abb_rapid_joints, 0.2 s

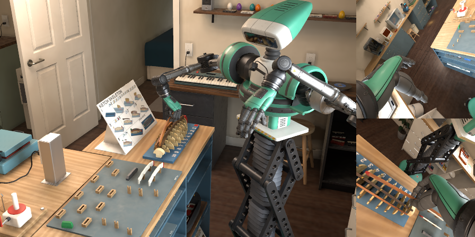R joints -30 72 22 113 93 -99 -118, 269 -411 193, 17 -16 -97, -69 69 -23, 2, tips 16 30 125, 20 46 120, 4 47 118, -10 40 66, -22 39 59. L joints 49 88 -14 128 83 -94 46, 369 334 486, -1 0 -100, -99 -16 1, 96, tips 15 12 123, 21 -106 124, 4 -106 125, -12 -107 122, -28 -104 102. Torso joints 444. Base. Camera 1176 1272 1074, -45 -79 -42, -87 49 -1
T_ROB_R: MoveAbsJ [-29.6,72.3,21.8,113.4,93.1,-99.0,-118.0], vmax, fine, tool0;
T_ROB_R: g_MoveTo 1.7;
T_ROB_R: Set_thumb [15.9,29.6,125.0];
T_ROB_R: Set_index [20.3,45.9,119.9];
T_ROB_R: Set_middle [4.5,46.7,117.6];
T_ROB_R: Set_ring [-9.8,40.1,65.6];
T_ROB_R: Set_little [-21.7,39.1,59.3];
T_ROB_L: MoveAbsJ [49.2,87.7,-14.3,127.8,82.9,-93.8,45.6], vmax, fine, tool0;
T_ROB_L: g_MoveTo 96.0;
T_ROB_L: Set_thumb [15.1,12.1,123.1];
T_ROB_L: Set_index [21.1,-105.7,124.2];
T_ROB_L: Set_middle [4.0,-106.2,125.3];
T_ROB_L: Set_ring [-12.5,-106.9,121.5];
T_ROB_L: Set_little [-28.1,-104.4,102.2];
Set_torso [443.5];
Set_base [0.0,0.0,0.0];

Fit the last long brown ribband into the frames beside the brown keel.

T_ROB_R: MoveAbsJ [-29.2,72.8,21.2,113.4,93.4,-98.7,-117.7], vmax, fine, tool0;
T_ROB_R: g_MoveTo 0.2;
T_ROB_R: Set_thumb [16.0,35.6,123.5];
T_ROB_R: Set_index [20.1,43.0,118.4];
T_ROB_R: Set_middle [4.5,45.8,117.0];
T_ROB_R: Set_little [-21.3,39.2,58.7];
T_ROB_L: MoveAbsJ [49.0,88.0,-14.4,127.5,83.0,-93.3,45.3], vmax, fine, tool0;
Set_base [-22.8,-25.1,-1.8];
